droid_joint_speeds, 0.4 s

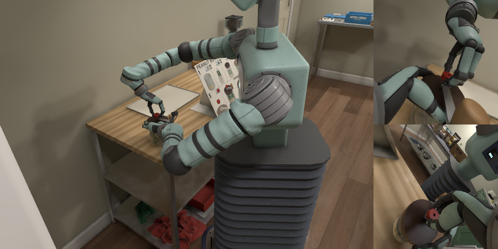R joints 65 48 -65 79 154 -126 -75, 426 -207 147, 0 0 -100, -96 29 0, 19, tips 13 25 104, 20 56 105, 5 57 105. L joints 54 12 -84 81 141 37 -22, 426 -200 104, 0 -93 -37, -100 0 -1, 81, tips 12 17 99, 18 -92 102, 4 -91 104. Torso joints 317. Base. Camera 185 883 779, 8 -84 -53, -100 -7 -4

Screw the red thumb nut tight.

[-0.48, 0.47, 0.40, 0.54, -0.68, 1.50, 0.89, 0.95, -0.003, -0.009, 0.006, 0.001, 0.004, 0.002, 0.000, 0.000, 0.002, 0.00, 0.00, 0.00, 0.00, 0.00, 0.00, 0.00, 0.00, 0.000, 0.000, 0.000, 0.000, 0.000, 0.000, 0.000, 0.000, 0.000, 0.000, 0.000, 0.000, 0.000]
